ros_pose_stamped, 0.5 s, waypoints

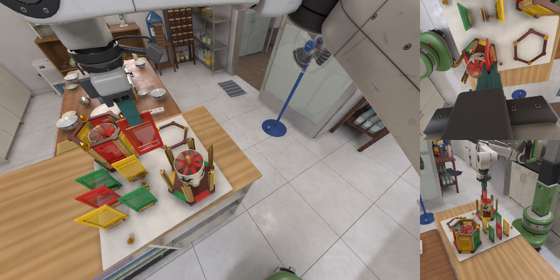R 814 194 1173, 0 1 -100, 100 2 0, 4. Base. Camera 508 158 1403, 54 -31 -78, -49 -87 0
pose: {position: {x: 0.8143, y: 0.1937, z: 1.1734}, orientation: {x: -0.700, y: -0.714, z: -0.004, w: 0.002}}
gripper: {position: 0.0038}
base: {forward: 0.0000, left: 0.0000, turn_left: 0.000}

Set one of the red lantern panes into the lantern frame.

pose: {position: {x: 0.8236, y: 0.1082, z: 1.1694}, orientation: {x: -0.700, y: -0.714, z: -0.002, w: 0.002}}
gripper: {position: 0.0000}
base: {forward: -0.0002, left: 0.0001, turn_left: 0.000}
